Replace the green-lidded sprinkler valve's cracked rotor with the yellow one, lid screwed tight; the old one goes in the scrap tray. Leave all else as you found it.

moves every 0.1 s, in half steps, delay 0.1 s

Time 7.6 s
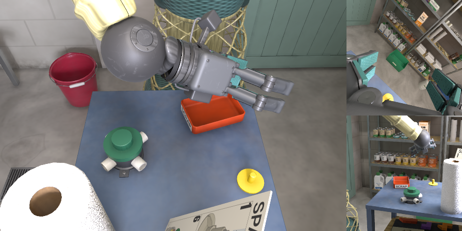C550 R537583335589544515533463413112e428489406

hold
R490504500500516504500
R474510497498540508500
R460514497504558508500
R452518497516568506500
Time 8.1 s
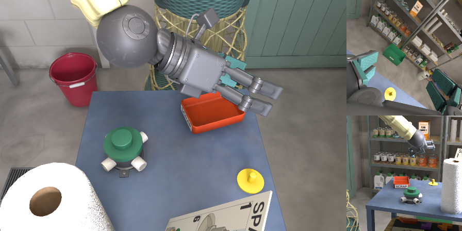C550 R532585334588547492510465407112e420486413

R446522495530576503500
R440520497544582495500
R436520499556586487500
R436522499564584483500
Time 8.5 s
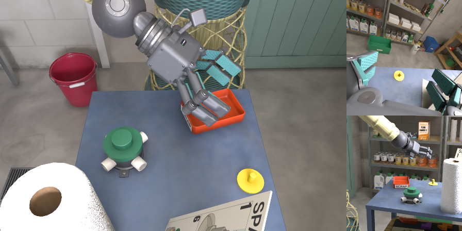C550 R519590333573553458452497412112e401492422

R440520499566582479500e410580522
R444518501566580477500e430568517
R442516501566580479500e472518515
R446514501566582481500e504480512
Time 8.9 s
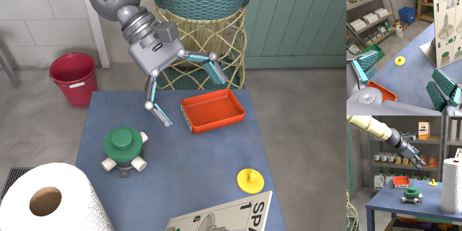C550 R506594333554567449416542467112e387504426

R448514501564584483500e516470506
R444514501562586485500e522468502
R440516501562588489500e532464497
R440514499560590495500e542462489
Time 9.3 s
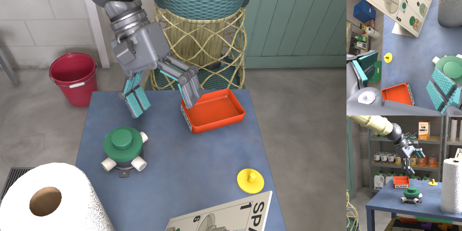C550 R493598334532585458427550547112e390498427

R440512501558590503500
R434514501556588509500
R434512501552580513500
R434512501548570519500
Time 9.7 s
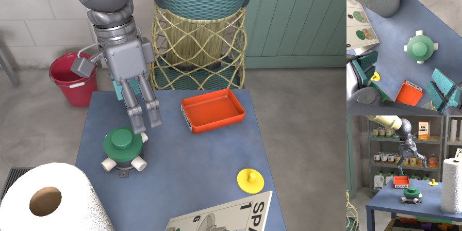C550 R479601335509599485476516596112e400491423

R452508499534548517500
R480502498516520508500
hold
hold
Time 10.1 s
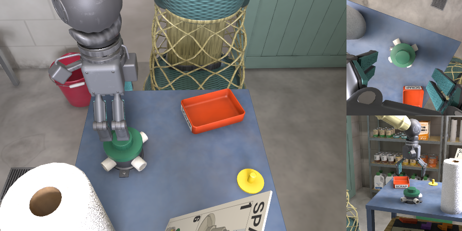C550 R473602335501600501497499600112e406490419

hold
hold
R498530496498530500470
R496558494500562500460
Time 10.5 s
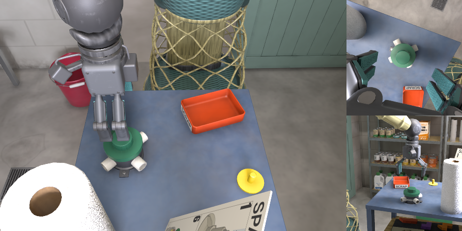C550 R472604335500600500506500600110e407490419

R498566494500574502460
R498556494500572502472
R500544498500554500500
R500534500500536500460
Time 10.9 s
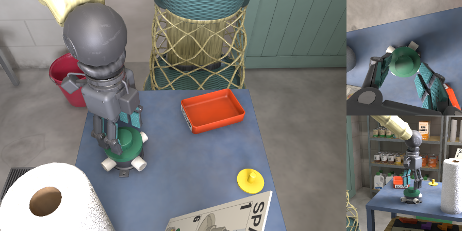C550 R472617334500600501554500584064e416489413

R498520500500518500460
R500506500498504500460
R500502500498500500490
R500502500500496500490
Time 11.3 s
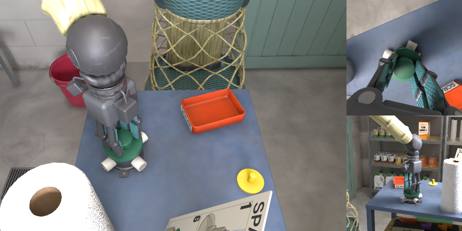C550 R472620334500600501560499580042e418489412

R500502500498476500490
R502502500498450500500
R502500500498418500500
R502500500498394500500
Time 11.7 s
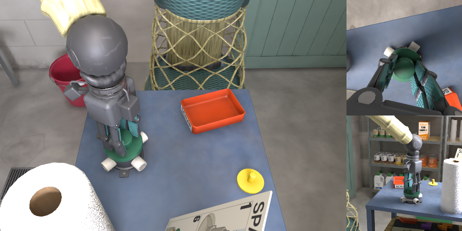C550 R472619334500600501530499595042e413493412

R500500500498386498500
R500500498498388498500
R500500498498390498500
R502500498498390498500
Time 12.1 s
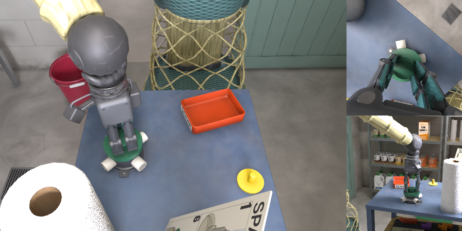C550 R472619334499600501449499586042e403502412

R502500498500390498500
R502500498500390498500
R502500498500392498500
R500500498500394498500
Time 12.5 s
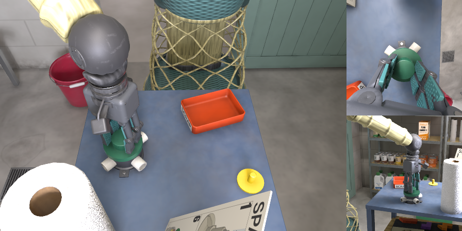C550 R472619334499600500402499522042e397510412

R500500498500396498500
R502500498502396498500
R502500498502396498500
R502500498502396498500
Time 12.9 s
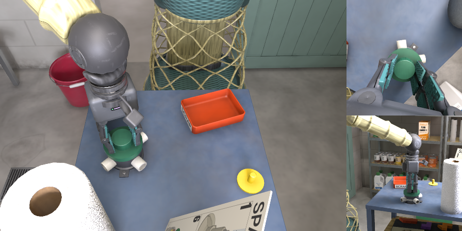C550 R472619334499600499415499447042e393516412

R502500498502394498500
R502500498502394498500
R502500498502396498500
R502500498502396500500
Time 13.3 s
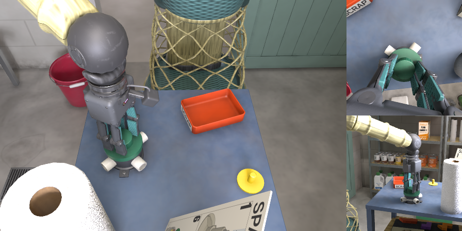C550 R472619334500600499478499402042e390521412

R502500498502396500500
R502500498502396500500
R502498498502394500500
R502498498502394500500
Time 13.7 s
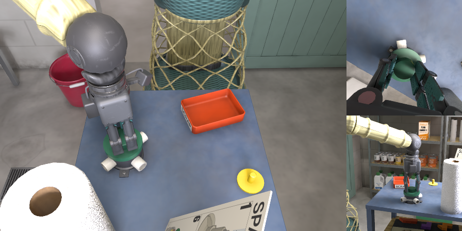C550 R472619334500600499554499416042e387526412

R502498498502396502500e494524496
R502496498502396502500
R502494498500396502500
R502494498500396502500
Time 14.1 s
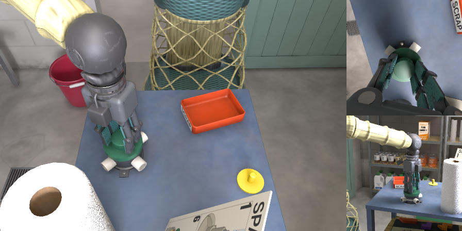C550 R472619334501600500598499478042e385530412

R502492498500396502500
R502492498500400502500
R502490498500416502500
R500490498498436500500
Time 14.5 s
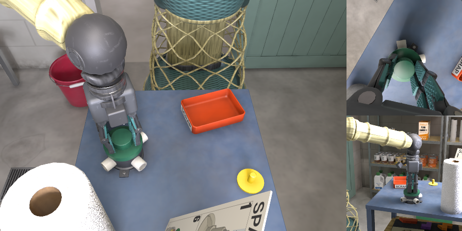C550 R472619334500600501587499549042e385533412

R500490498498462500500
hold
hold
R502492498498524502515
